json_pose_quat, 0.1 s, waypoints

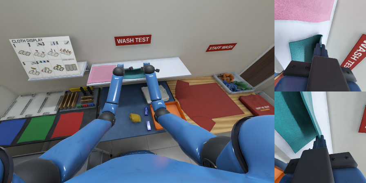R 794 -153 1226, 84 -3 -55, 55 -2 84, 3. L 795 57 1224, 84 -5 -55, 54 -3 84, 6. Base. Head -6 52. Camera 105 -8 1761, 61 -6 -79, -11 -99 0
{"right": {"position": [0.794, -0.153, 1.226], "rotation": [0.342, 0.634, 0.610, 0.331], "gripper": 0.003}, "left": {"position": [0.795, 0.057, 1.224], "rotation": [0.346, 0.639, 0.604, 0.328], "gripper": 0.006}, "base": [0.000, 0.000, 0.000], "head": [-0.106, 0.906]}

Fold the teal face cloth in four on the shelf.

{"right": {"position": [0.789, -0.152, 1.223], "rotation": [0.348, 0.630, 0.607, 0.337], "gripper": 0.000}, "left": {"position": [0.791, 0.058, 1.222], "rotation": [0.352, 0.636, 0.601, 0.333], "gripper": 0.000}, "base": [0.000, -0.001, 0.000], "head": [-0.105, 0.908]}
